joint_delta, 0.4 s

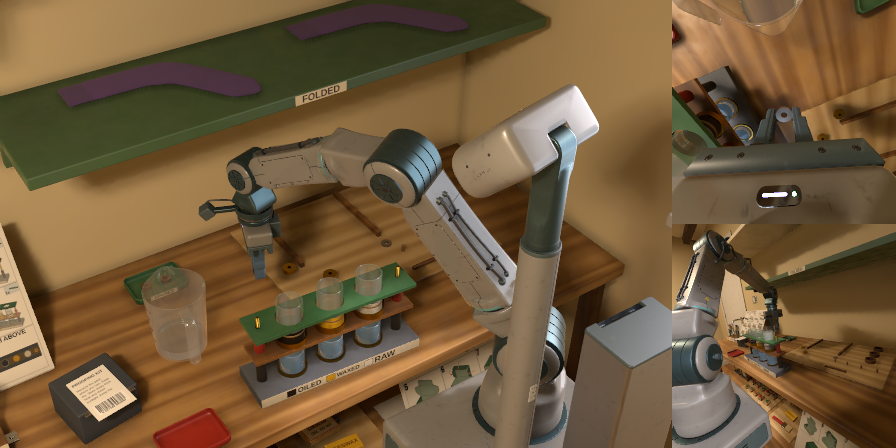R joints -46 31 -24 91 14 61 -53, 535 260 155, 1 0 -100, 95 -32 1, 23. Torso joints 517. Base. Camera -764 872 1328, 68 -41 -60, -53 -85 -1

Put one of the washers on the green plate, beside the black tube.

R377421489551465528624494 B500500500
